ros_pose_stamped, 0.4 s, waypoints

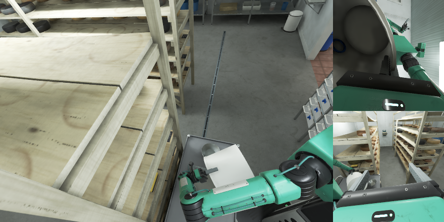R 268 -325 1664, 76 62 -19, 65 -75 16, 110. L 317 395 1171, -28 -91 31, 9 30 95, 3. Camera 96 680 2190, 60 -18 -78, -45 -88 -14
right_pose: {position: {x: 0.2681, y: -0.3248, z: 1.6639}, orientation: {x: -0.705, y: -0.315, z: -0.614, w: 0.163}}
right_gripper: {position: 0.1100}
left_pose: {position: {x: 0.3166, y: 0.3948, z: 1.1715}, orientation: {x: 0.579, y: -0.090, z: -0.119, w: 0.801}}
left_gripper: {position: 0.0027}

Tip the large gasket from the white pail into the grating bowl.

right_pose: {position: {x: 0.2678, y: -0.3255, z: 1.6638}, orientation: {x: -0.705, y: -0.315, z: -0.614, w: 0.163}}
left_pose: {position: {x: 0.3728, y: 0.3527, z: 1.1842}, orientation: {x: 0.596, y: -0.055, z: -0.067, w: 0.798}}
left_gripper: {position: 0.0000}
